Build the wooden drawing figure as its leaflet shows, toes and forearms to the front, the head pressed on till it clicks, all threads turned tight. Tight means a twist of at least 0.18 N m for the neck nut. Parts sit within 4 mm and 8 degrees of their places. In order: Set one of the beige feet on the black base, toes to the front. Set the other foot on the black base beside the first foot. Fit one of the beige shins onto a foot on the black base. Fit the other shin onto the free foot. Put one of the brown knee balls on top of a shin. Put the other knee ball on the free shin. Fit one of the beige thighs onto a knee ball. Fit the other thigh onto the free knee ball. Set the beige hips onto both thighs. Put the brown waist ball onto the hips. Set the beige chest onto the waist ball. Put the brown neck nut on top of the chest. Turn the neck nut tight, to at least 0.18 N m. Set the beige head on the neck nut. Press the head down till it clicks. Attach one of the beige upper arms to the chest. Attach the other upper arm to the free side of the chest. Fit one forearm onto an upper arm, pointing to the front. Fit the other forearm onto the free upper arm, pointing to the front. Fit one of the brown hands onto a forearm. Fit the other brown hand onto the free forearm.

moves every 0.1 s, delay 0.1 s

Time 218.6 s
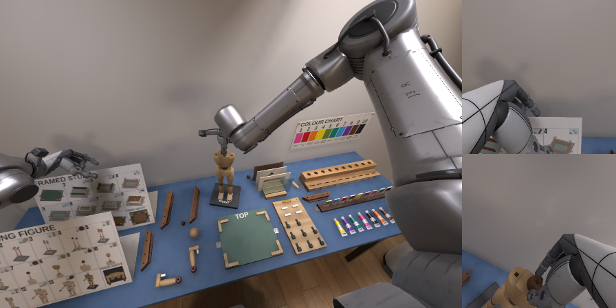C542 R493615384500600500489500599014t515529634i517570636m507548570r489546562e568513339 L374615357551582527549498413035t513484634i517414636m507453580r489457571e347569232 E487542

R502498499500470500500t500499500i500501500
R503498499500460500500i500502500
R503497499500454501500t499495500i500506500m500500501r500499501e523504496
R502498499499452501500t499494500i500508500m500501503r500498505
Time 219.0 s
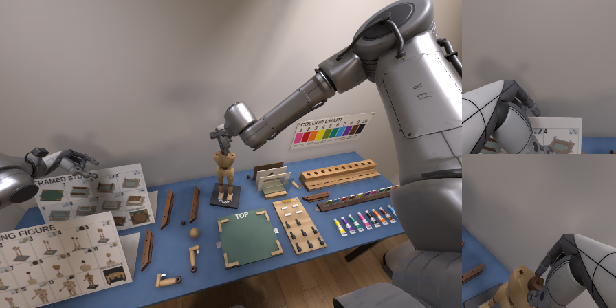C542 R493615384501600500454501589015t515528634i517571636m507548570r489546562e576514338 L374615357551581527549498413035t513484634i517414636m507453580r489457571e347569232 E487542

R501500499499452501500m500499507r500499506
R499499500500452501500m500499507r500499506
R499497500501453501500m500499505r500499504e457485501
R500496500500452501500m500500503r500499503e466504506
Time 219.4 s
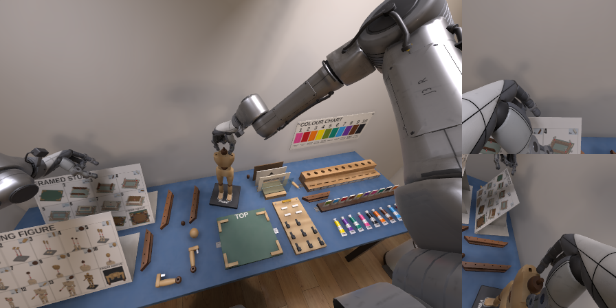C542 R492615384500600500406500533025t514523634i517579636m507547577r489544569e568506337 L374615357551582527549498413035t513484634i517414636m507453580r489457571e347569232 E487542

R503499499499452499500e478523512
R505502499499452499500e485537516
R505502499499456499500m500500501e488543516
R504502498499462499500e488544515
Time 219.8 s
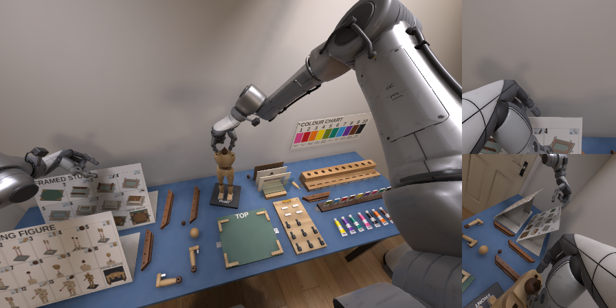C542 R493615384500600501406500467025t514522634i517579636m507547579r489543571e562517341 L374615357551582527549498413035t513484634i517414636m507453580r489457571e347569232 E487542

R502501499499473499500e489535510
R501501499499487500500
hold
hold
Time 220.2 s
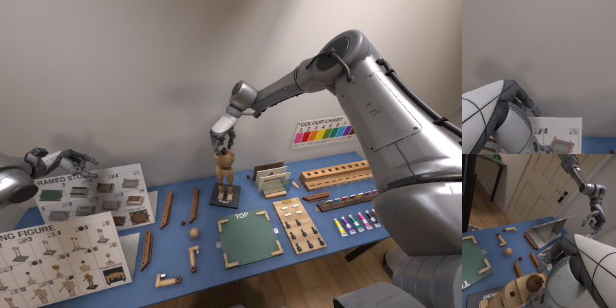C542 R493615384501600500421501439025t514522634i517579636m507547580r489543571e561525344 L374615357551582527549498413035t513484634i517414636m507453580r489457571e347568232 E487542

R502499498500500500500
Rt500503500i499496500
R501499499t501506501i500493500
Rt502509501i500490500
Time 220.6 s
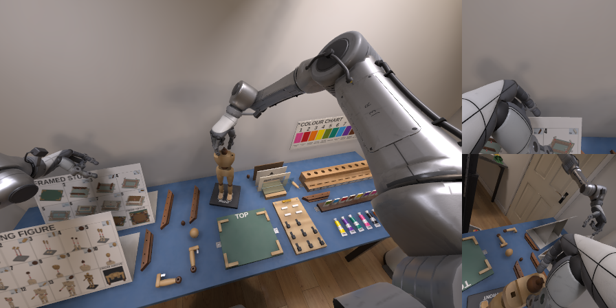C542 R493615384501600500421500439022t514524634i516577636m507547580r489543571e560525344 L374614357551582527549498413035t513484634i517414636m507453580r489457571e347568232 E487542

Rt502510500i500492500
Rt501505500i500494500
Rt500502499i500497499
Rt500507498i501491498m500500498r500500499
